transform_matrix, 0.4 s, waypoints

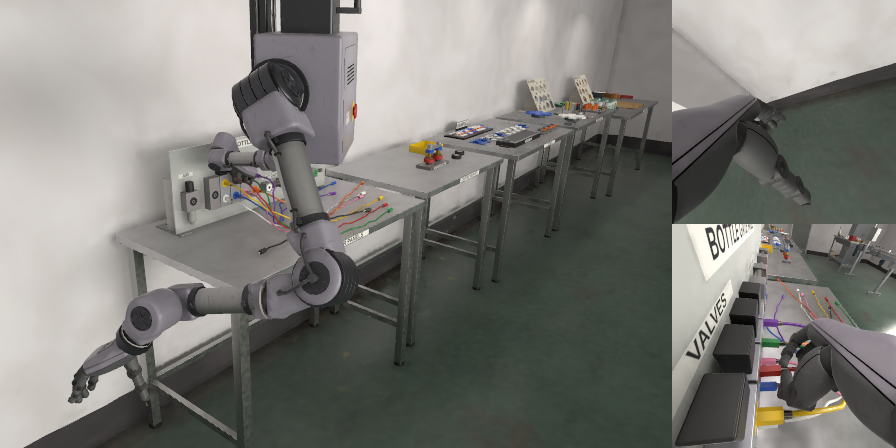R 392 -713 153, 30 -30 -91, -78 -62 -6, 0, tips 13 39 108, 22 55 111, 5 45 63, -12 43 56, -28 40 51. L 305 394 63, 0 0 -100, -100 0 0, 96, tips 15 12 123, 26 -105 124, 5 -106 125, -16 -106 122, -40 -102 103. Base. Camera -230 1215 764, 12 -93 -36, -99 -14 2
right matrix: 0.543 -0.783 0.304 0.392 -0.728 -0.619 -0.296 -0.713 0.420 -0.061 -0.906 0.153; gripper: 0.000; thumb: 0.013 0.039 0.108; index: 0.022 0.055 0.111; middle: 0.005 0.045 0.063; ring: -0.012 0.043 0.056; little: -0.028 0.040 0.051
left matrix: 0.001 -1.000 -0.003 0.305 -1.000 -0.001 0.002 0.394 -0.002 0.003 -1.000 0.063; gripper: 0.096; thumb: 0.015 0.012 0.123; index: 0.026 -0.105 0.124; middle: 0.005 -0.106 0.125; ring: -0.016 -0.106 0.122; little: -0.040 -0.102 0.103
base: 0.000 0.000 0.000

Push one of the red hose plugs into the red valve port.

right matrix: 0.547 -0.772 0.324 0.391 -0.717 -0.632 -0.295 -0.713 0.432 -0.071 -0.899 0.153; thumb: 0.017 0.048 0.103; index: 0.020 0.039 0.102
left matrix: 0.000 -1.000 0.002 0.311 -1.000 0.000 0.000 0.392 0.000 -0.002 -1.000 0.064
base: 0.000 0.000 0.001
